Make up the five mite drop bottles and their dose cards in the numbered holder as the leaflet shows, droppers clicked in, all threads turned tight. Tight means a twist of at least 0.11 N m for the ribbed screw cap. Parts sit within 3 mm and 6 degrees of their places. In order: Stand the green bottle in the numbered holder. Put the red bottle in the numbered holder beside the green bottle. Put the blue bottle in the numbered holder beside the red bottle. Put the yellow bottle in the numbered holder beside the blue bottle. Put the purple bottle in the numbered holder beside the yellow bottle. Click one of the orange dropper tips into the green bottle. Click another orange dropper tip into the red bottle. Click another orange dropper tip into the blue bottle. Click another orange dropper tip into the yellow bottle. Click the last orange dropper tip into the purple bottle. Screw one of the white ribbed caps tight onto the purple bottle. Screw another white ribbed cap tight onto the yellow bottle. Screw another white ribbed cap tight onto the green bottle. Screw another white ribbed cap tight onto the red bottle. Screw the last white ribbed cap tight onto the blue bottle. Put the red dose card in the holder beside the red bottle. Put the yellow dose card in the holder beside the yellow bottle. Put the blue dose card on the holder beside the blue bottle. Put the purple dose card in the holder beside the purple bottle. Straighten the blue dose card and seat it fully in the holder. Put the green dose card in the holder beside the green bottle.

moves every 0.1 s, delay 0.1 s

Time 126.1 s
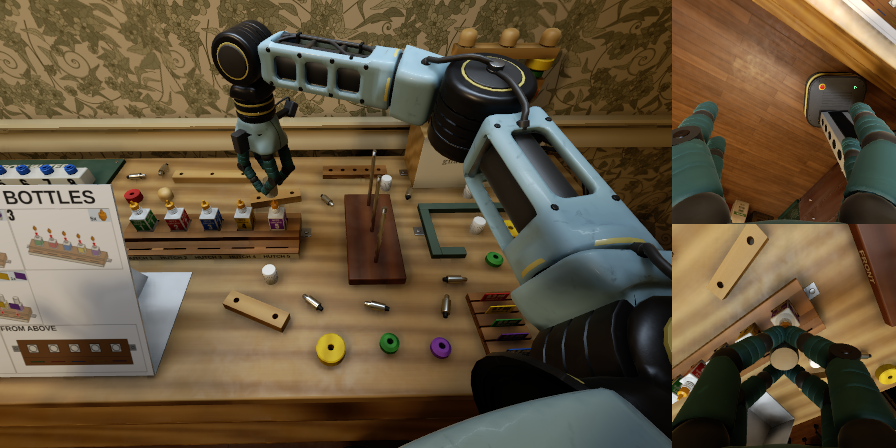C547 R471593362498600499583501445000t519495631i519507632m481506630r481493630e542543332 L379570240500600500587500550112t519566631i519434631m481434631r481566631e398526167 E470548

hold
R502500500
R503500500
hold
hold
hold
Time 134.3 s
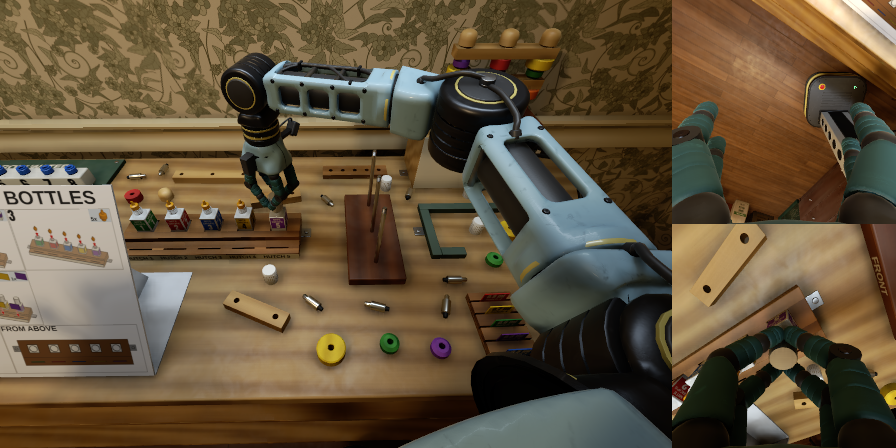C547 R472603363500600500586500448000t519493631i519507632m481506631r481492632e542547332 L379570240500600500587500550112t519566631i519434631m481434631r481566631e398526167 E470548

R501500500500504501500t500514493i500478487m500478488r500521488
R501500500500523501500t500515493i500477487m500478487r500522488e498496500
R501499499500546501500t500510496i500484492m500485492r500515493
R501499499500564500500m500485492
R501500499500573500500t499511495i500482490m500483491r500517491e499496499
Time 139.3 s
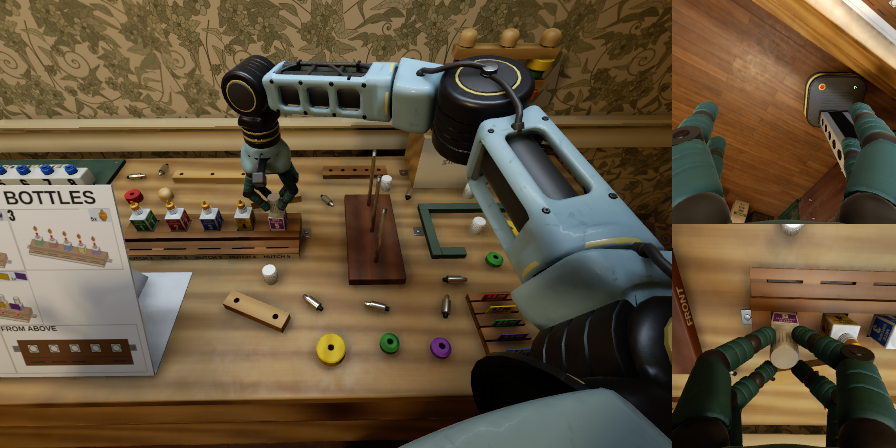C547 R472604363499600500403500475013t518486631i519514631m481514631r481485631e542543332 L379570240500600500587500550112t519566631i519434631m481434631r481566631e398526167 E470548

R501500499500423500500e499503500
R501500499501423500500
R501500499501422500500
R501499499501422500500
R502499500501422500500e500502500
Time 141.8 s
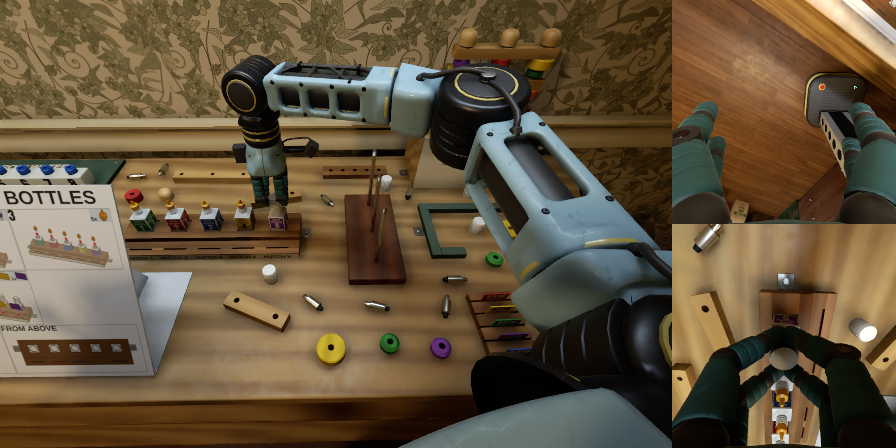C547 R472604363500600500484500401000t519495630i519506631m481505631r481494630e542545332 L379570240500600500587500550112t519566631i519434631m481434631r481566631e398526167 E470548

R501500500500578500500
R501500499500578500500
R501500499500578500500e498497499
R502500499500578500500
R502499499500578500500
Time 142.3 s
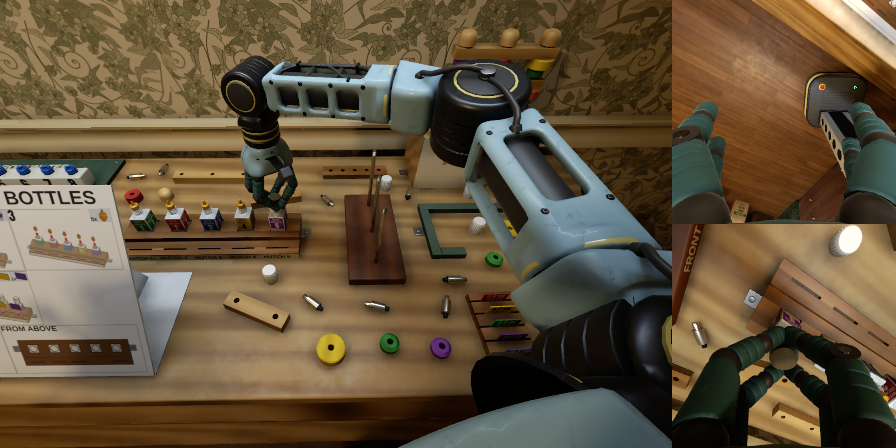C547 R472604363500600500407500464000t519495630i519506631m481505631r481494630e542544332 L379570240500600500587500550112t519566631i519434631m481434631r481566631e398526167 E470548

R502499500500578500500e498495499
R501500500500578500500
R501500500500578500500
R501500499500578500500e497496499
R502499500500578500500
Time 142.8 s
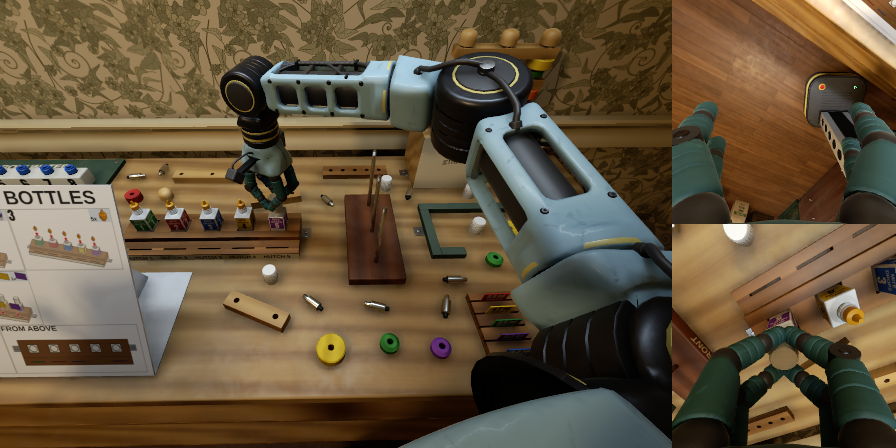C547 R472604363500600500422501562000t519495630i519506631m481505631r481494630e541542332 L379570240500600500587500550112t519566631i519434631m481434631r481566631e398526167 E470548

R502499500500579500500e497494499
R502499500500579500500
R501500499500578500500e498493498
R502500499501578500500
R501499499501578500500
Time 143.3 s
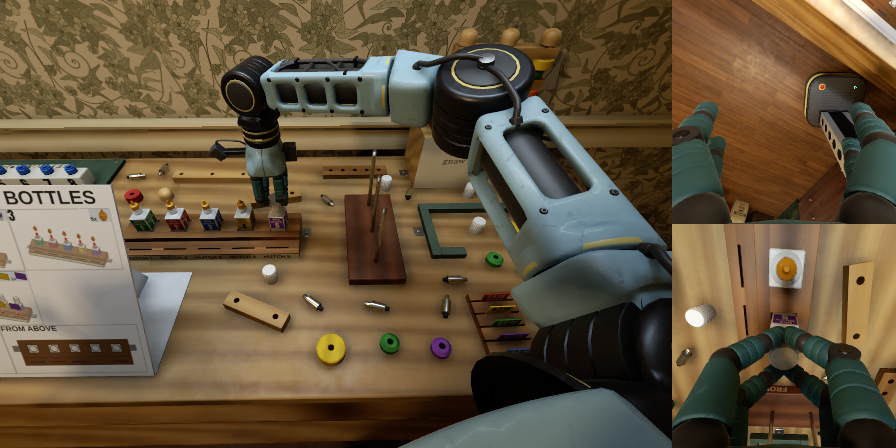C547 R472604362500600499515501599000t519495630i519506631m481505631r481494630e541540331 L379570240500600500587500550112t519566631i519434631m481434631r481566631e398526167 E470548

R502500500500578500500e498493498
R501500500500578500500
R501499500500578500500
R501499499500578500500
R501500499500574500500t500514493m500479488e497494498
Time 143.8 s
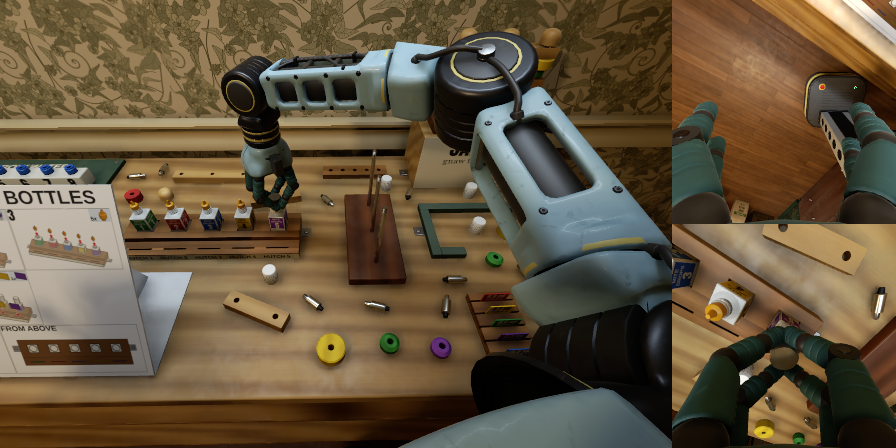C547 R472604363500600500593500536000t519495630i519506631m481505631r481494630e540538330 L379570240500600500587500550112t519566631i519434631m481434631r481566631e398526167 E470548

R501500499500553500500t500508495i500486491m500487492r500513492
R502499499500525500500t500496499i500500497m500501498r500499498
R502499499500488500500t500488500i500511500m500512500r500489500
R502499500500458500500t500488501i500512501m500512501r500488501
R501500500500438500500t500490501e500506501
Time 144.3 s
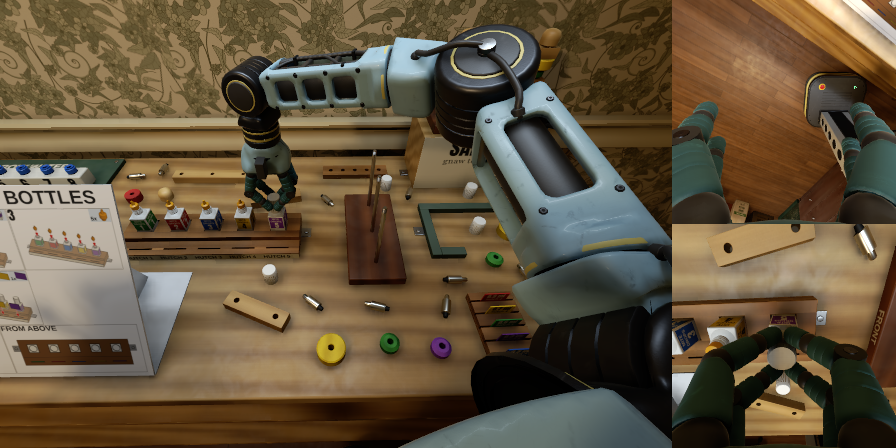C547 R472604362500600500600500510011t519486630i519513630m481513630r481487630e540537330 L379570240500600500587500550112t519566631i519434631m481434631r481566631e398526167 E470548

R501500500500429500500t500496501
R501499500500426500500
R501499499500425501500
R502500499500425501500e501504501
R502500499500425501500
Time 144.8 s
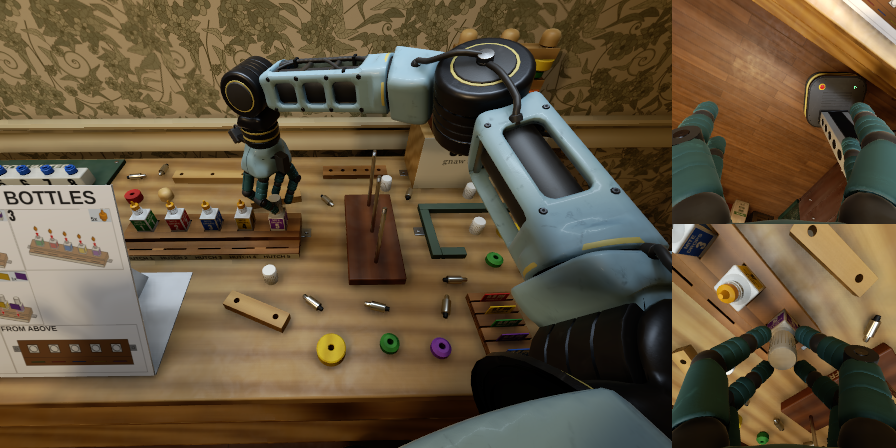C547 R472604362500600499548500588020t519482631i519518631m481518631r481482631e541540331 L379570240500600500587500550112t519566631i519434631m481434631r481566631e398526167 E470548

R502500500500425501500
R501499500500425500500
R501500500500425500500e499506501
R501500499501425499500
R501500499504426496500
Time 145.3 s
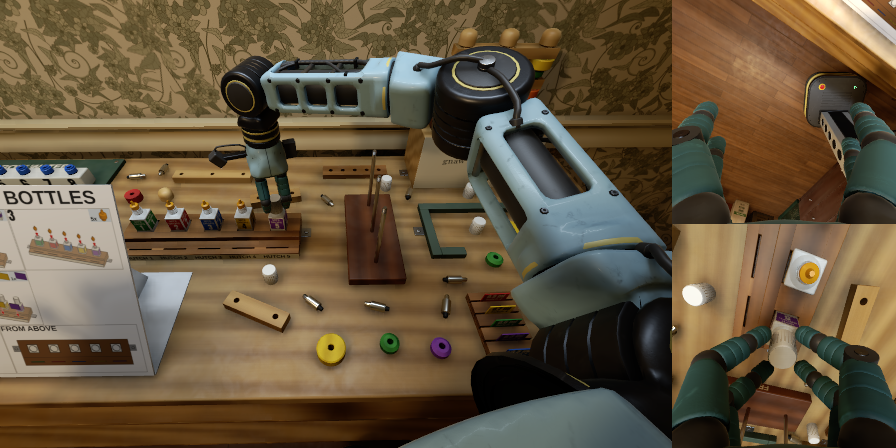C547 R472605363500600500451500587020t519482631i519518631m481518631r481482631e541541331 L379570240500600500587500550112t519566631i519434631m481434631r481566631e398526167 E470548

R501500498509426493500e499497499
R501500497514427493500
R502501497516427494500
R503501497518428497500e525494501
R503501498518428500500
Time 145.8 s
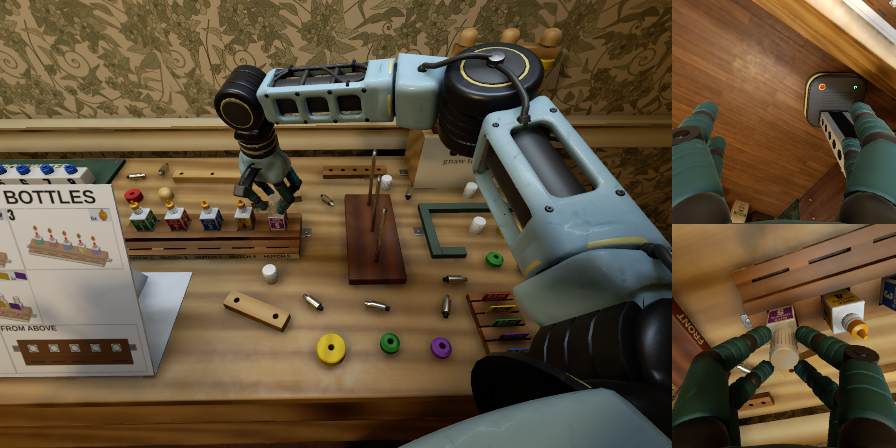C547 R472605362500598518400499507020t519482631i519518631m481518631r481482631e545540332 L379570240500600500587500550112t519566631i519434631m481434631r481566631e398526167 E470548

R504501499517428504500
R503501499516427507500t500506500i500495500m500495500r500504500e549507499
R503501500514427511500
R503501500513431513500t500506500i500495500m500495500r500504500
R503500501509449511500t500506500i500495500m500495500r500504500
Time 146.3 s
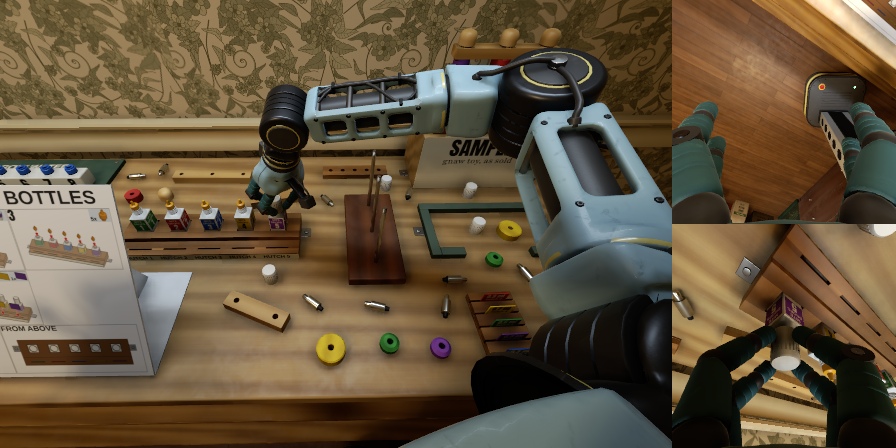C547 R471605362468592524438499421010t519487631i519514631m481513631r481485631e563543331 L379570240500600500587500550112t519566631i519434631m481434631r481566631e398526167 E470548

Rt500506500i500495500m500495500r500504500
Rt500506500i500495500m500495500r500504500
Rt500506499i500500499m500500499r500504500
Ri500500499m500501499r500505500
Rt499507497i500490496m500490496r500507497
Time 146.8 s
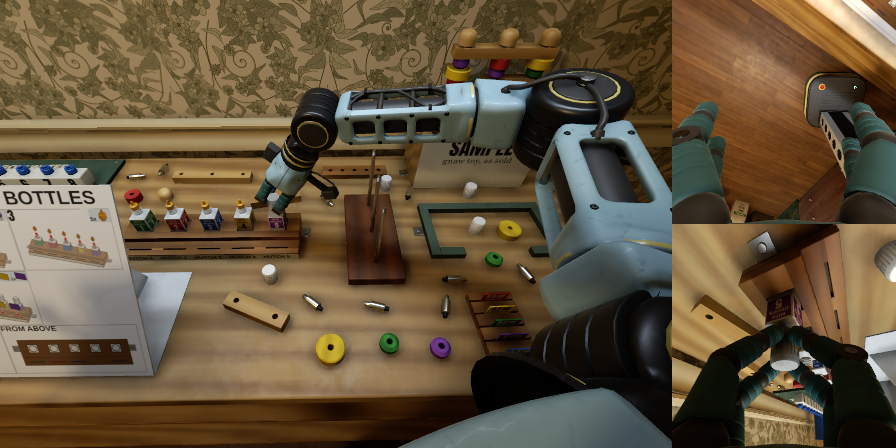C547 R472605363457588519460500408003t519493632i519513632m481513632r481490631e568546330 L379570241500600500587500550112t519566631i519434631m481434631r481566631e398526167 E470548

Rt499511494i500481492m500480492r500514493
R500500499500503500500t499515491i500474487m500474487r500519489
R499500498500518500500t499516491i500476488m500477488
R498500497500536500500i500477488m500480489e485489502
R497500497501551501500m500482490
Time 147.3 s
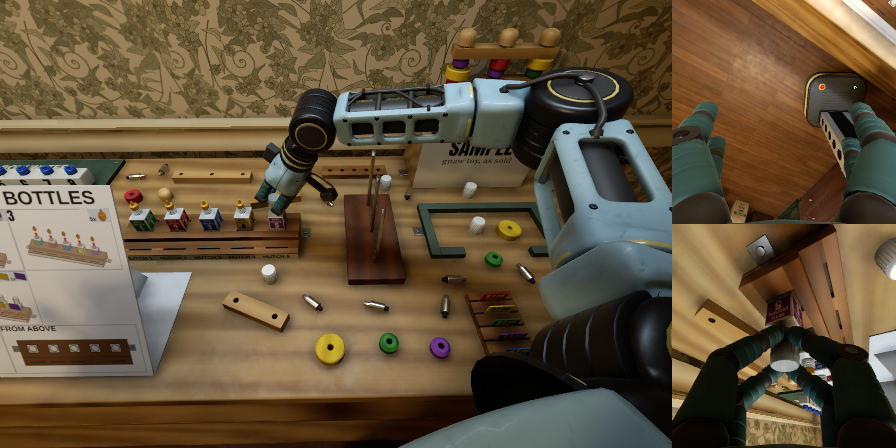C547 R472606363461589524448500415001t519493631i519510631m481507630r481493630e566545331 L379570241500600500587500550112t519566631i519434631m481434631r481566631e397526167 E470548

R497500498501559501500
R497500499501562501500t499516492i500477488m500479488
R497500500502563501500e452493503
R497499500502563501500
R498499501503563501500
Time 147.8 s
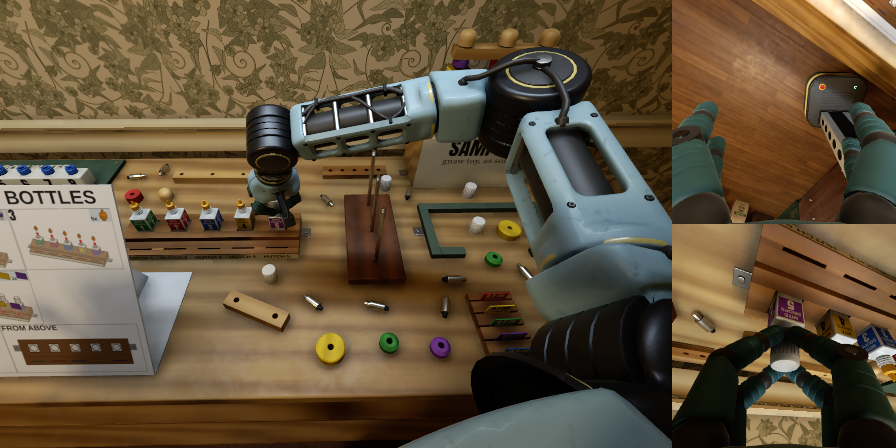C547 R471606362491589544403501478001t520493631i519510631m481507630r481493630e551541332 L379570241500600500587500550112t519566631i519434631m481434631r481566631e397526167 E470548

R498499501503564501500e445500495
R499499502503564501500
R499499502503564500500
R500499503503562500500
R501499503503556499500
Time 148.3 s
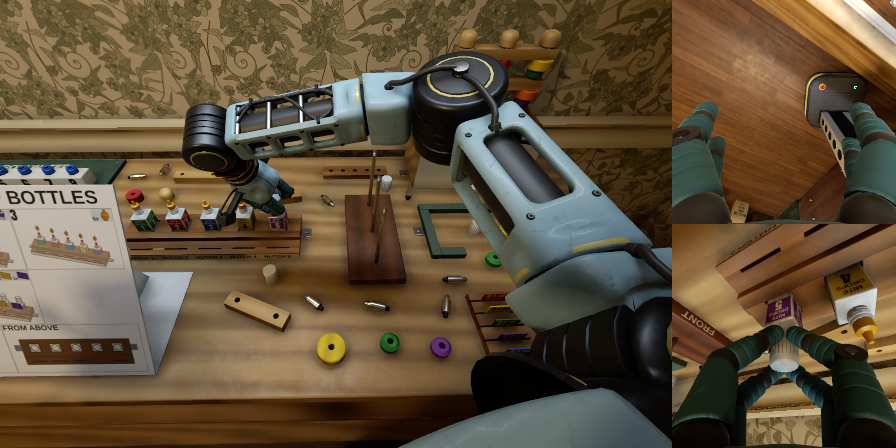C547 R471606362527589536418501557001t519492631i519509631m481506630r481493630e531543330 L379570241500600500587500550112t519566631i519434631m481434631r481566631e398526167 E470548

R501500503503549499500
R502499503503544499500e465510486
R504499503503541498500
R505498503503541498500i500482491r500519489
R506498502503539497500i500485492m500480489
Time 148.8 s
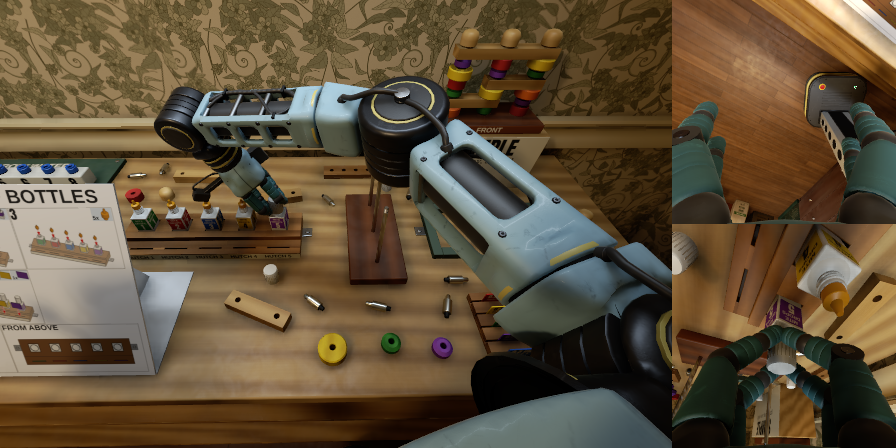C547 R471606362542590514463502593000t520493631i519503628m481507630r481490632e520547325 L380570241500600500587500550112t519566631i519434631m481434631r481566631e399526167 E470548

R506498501503530497500i500484492
hold
Ri500486493
hold
hold
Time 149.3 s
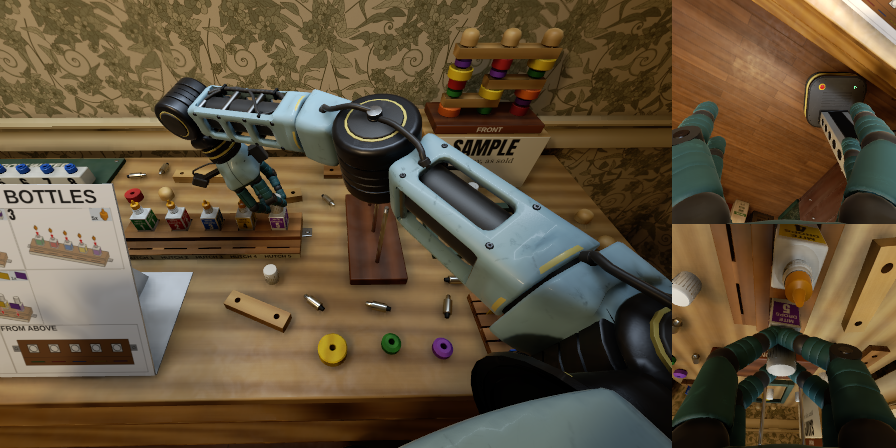C547 R471606362544590505486502599000t519492631i519501627m481507630r481490632e515550322 L380570240500600500587500550112t519566631i519434631m481434631r481566631e399526166 E470548

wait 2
R507496500t500510495i500494497m500487493r500515492
Rt500498498i500507502m500500498r500502497
Rt500490499i500517504m500510500r500492499
Rt500490500i500519505m500511500r500491499
Ri500521506m500509500r500492500
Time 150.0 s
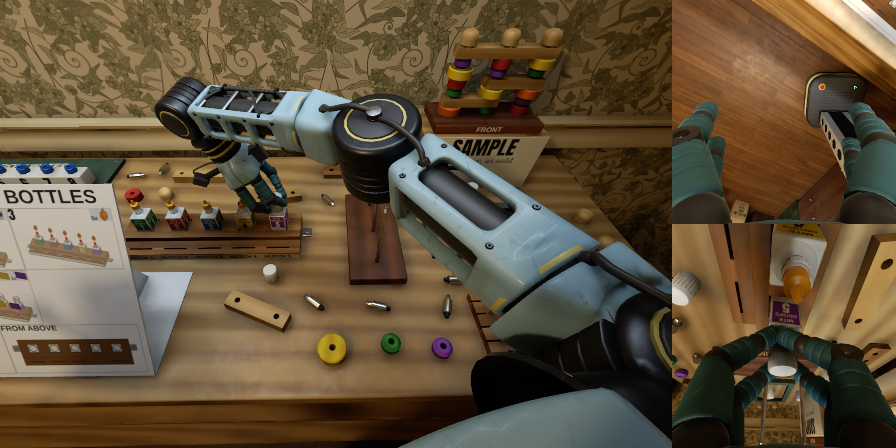C547 R471605363545589505487501599003t519486630i519505627m481516631r481486631e514550322 L380570240500600500587500550112t519566631i519434631m481434631r481566631e398526167 E470548

Ri500511502m500504500r500496500
Ri500503500m500501500r500499500
Rm500499500
Ri500498500
R502493499
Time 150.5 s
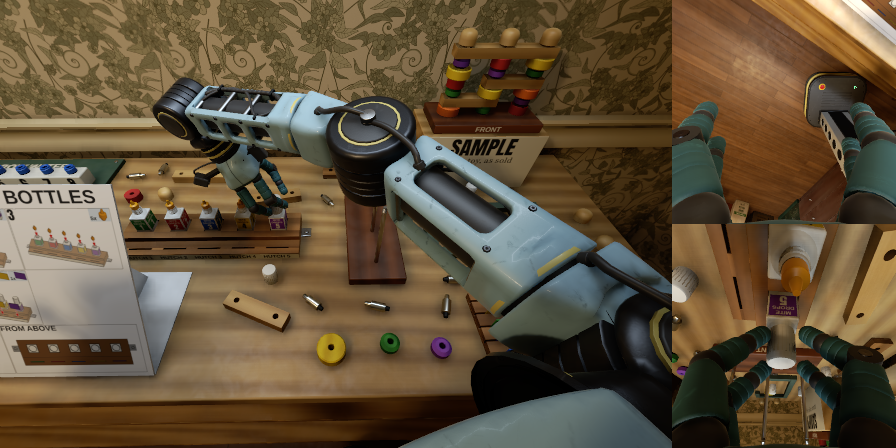C547 R472605363547588505488500599023t519481631i519520631m481520631r481480631e513550322 L379570240500600500587500550112t519566631i519434631m481434631r481566631e398526167 E470548

R502483499
R507468498500496501500
R517453495500490503500e534465515
R535445493500483504500t500499500i500501500m500501500e559447519
R556447489499478505500e581443519
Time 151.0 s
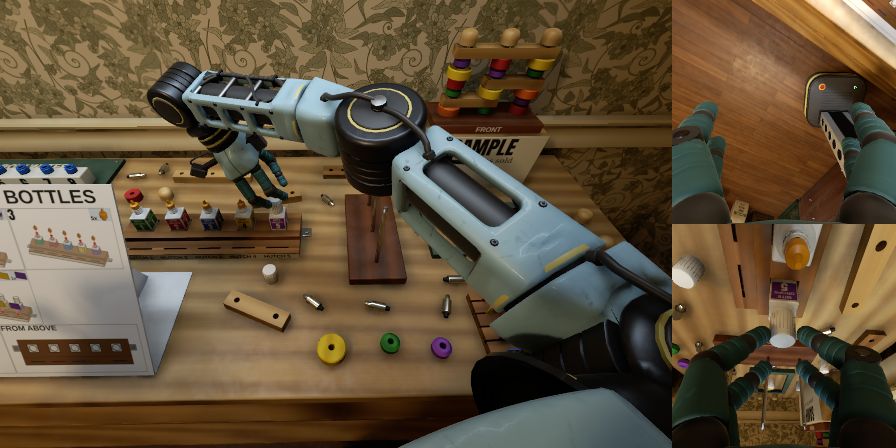C547 R474595362545589508483500599022t519481631i519519631m481519631r481480631e521541325 L379570240500600500587500550112t519566631i519434631m481434631r481566631e398526167 E470548

R573454487497475505500e597452513
R584463487496473505500e606469506
R588470491495473505500e607484497
R590477496495473505500
R591482501495473505500
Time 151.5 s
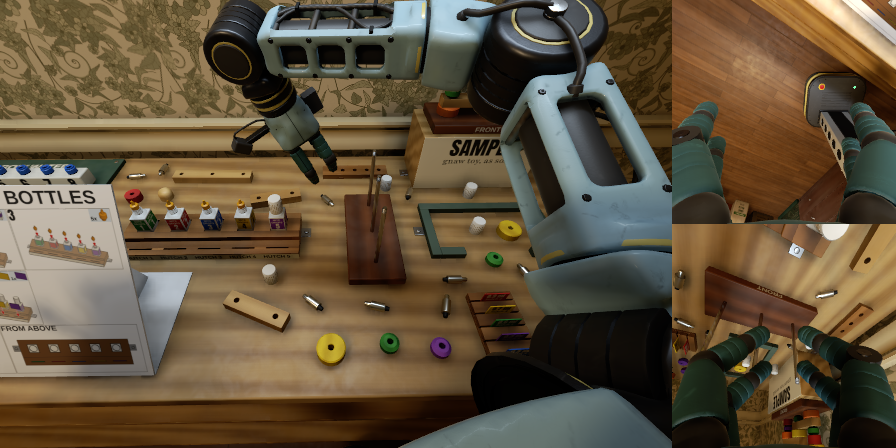C547 R501579359533592520450499587024t519480631i519520631m481520631r481480631e561528327 L379570240500600500587500550112t519566631i519434631m481434631r481566631e398526167 E470548

R592488507495473504500
R592493512495473504500
R591498518494474503500
R589503523494474503500
R587509528494473502500
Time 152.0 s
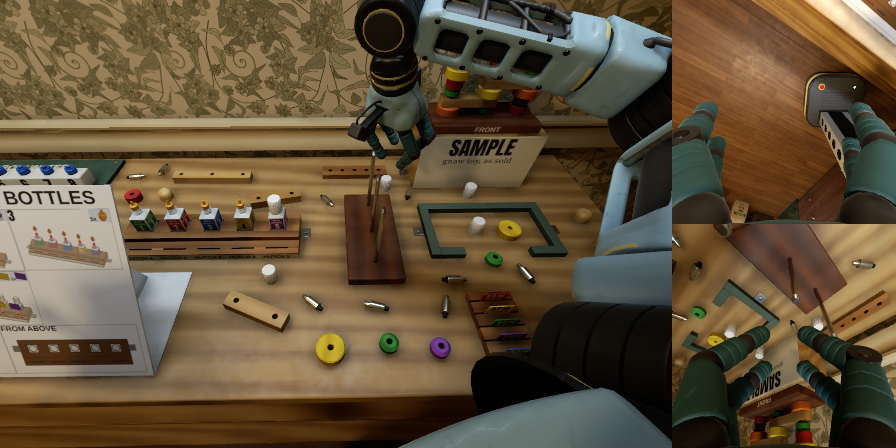C547 R535575363518595523423499564024t519480631i519520631m481520631r481480631e594540315 L379570241500600500587500550112t519566631i519434631m481434631r481566631e397526167 E470548

R584516533495473502500
R581522537495473502500
R577531540495474501500
R572539542495474501500
R564550541496476500500
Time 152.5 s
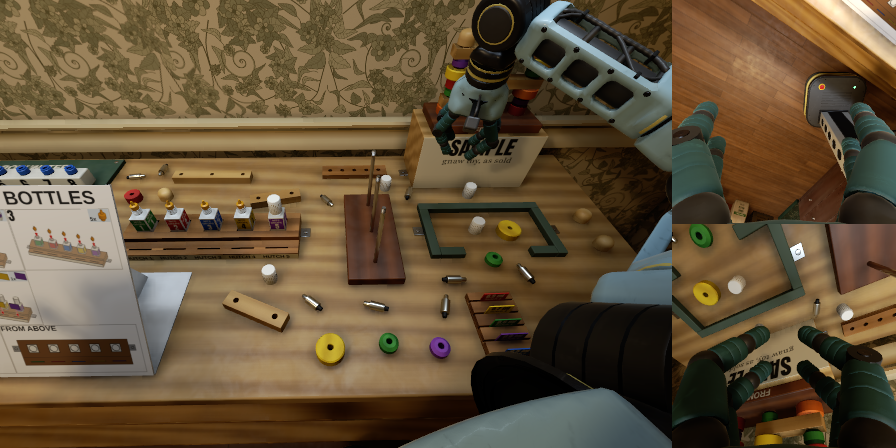C547 R565583376506598520405499533024t519480631i519520631m481520631r481480631e605551305 L379570241500600500587500550112t519566631i519434631m481434631r481566631e397526167 E470548

R555561537496477500500
R543568530497480499500
R531571521498483499500
R520559512499488499500
R511539505
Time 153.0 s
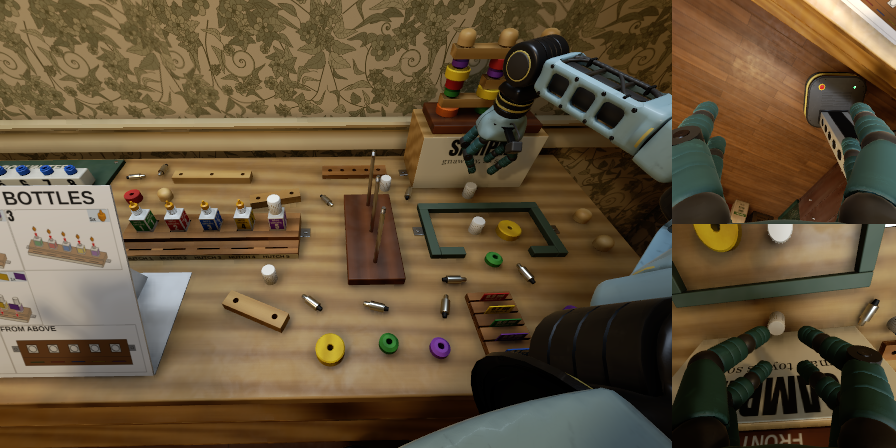C547 R583607389500599514400500505024t519480631i519520631m481520631r481480631e603552307 L379570241500600500587500550112t519566631i519434631m481434631r481566631e397526167 E470548

hold
hold
hold
hold
hold
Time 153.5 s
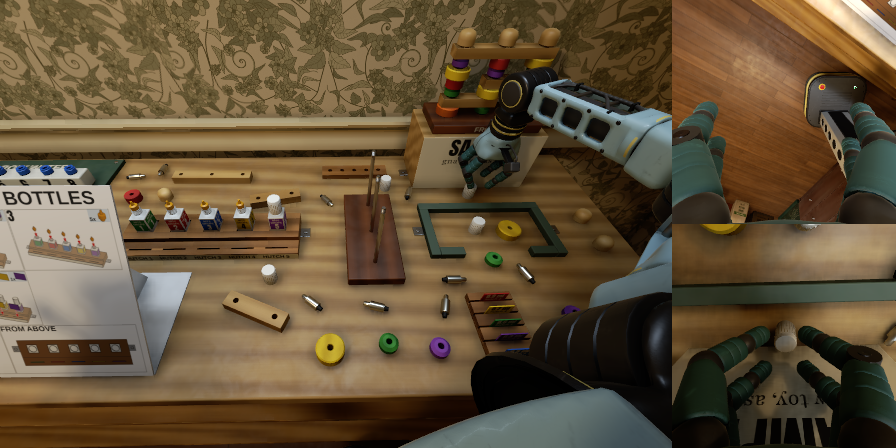C547 R585614390500599514400500501024t519480631i519520631m481520631r481480631e603553308 L379570241500600500587500550112t519566631i519434631m481434631r481566631e397526167 E470548

hold
hold
R499499499
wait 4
R499504502500499500500
R499509505
R499516505
